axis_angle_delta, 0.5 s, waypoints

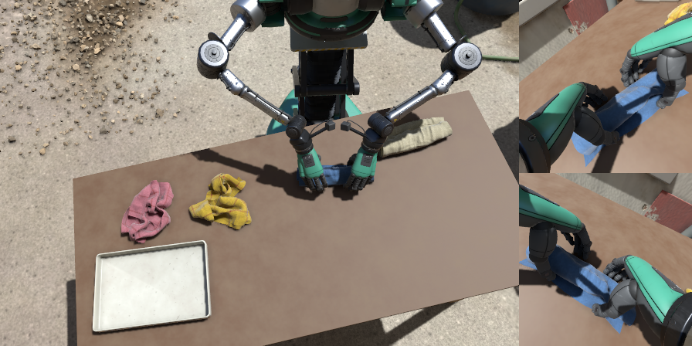R 550 -51 829, -12 27 -95, 98 17 -7, 66, tips 15 6 124, 21 88 125, 4 88 125, -13 88 122, -27 90 109. L 553 41 829, -12 -24 -96, -98 18 8, 69, tips 15 -5 124, 21 -89 125, 4 -88 125, -13 -89 122, -28 -91 109. Base. Camera 1152 -166 2154, -42 -7 -91, 0 100 -7

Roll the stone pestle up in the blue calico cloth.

right position: 0.0 0.0 0.1; gripper: 5.9; thumb: 0.0 0.5 0.0; index: 0.0 -0.3 0.0; middle: 0.0 -0.2 0.0; ring: 0.0 -0.4 0.0; little: 0.0 -0.5 0.0
left position: -0.1 0.2 0.9; rotation: 0.34 -0.75 -0.56 2.9; gripper: 4.7; thumb: 0.0 -1.3 0.0; index: 0.0 1.3 0.0; middle: 0.0 1.1 0.0; ring: 0.0 1.1 0.0; little: 0.0 1.2 0.1
base: 0.0 0.0 0.0
